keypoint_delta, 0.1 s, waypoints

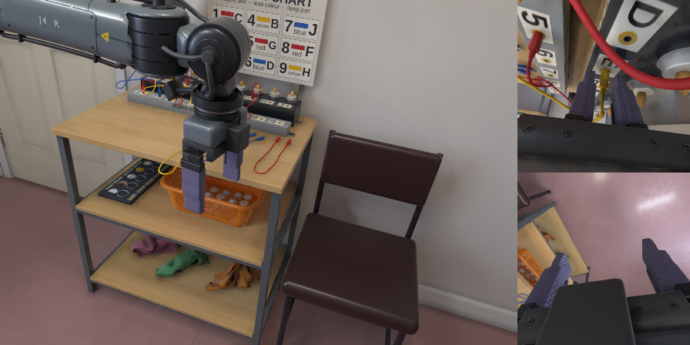R -39 331 488, 0 100 0, -45 0 -89, 94. L -115 470 1365, 61 79 -11, 19 -1 98, 24. Base. Camera 564, 5 52 85, 100 -9 0

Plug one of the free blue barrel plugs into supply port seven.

R500500500 L490430500500500500500500500 B500500500
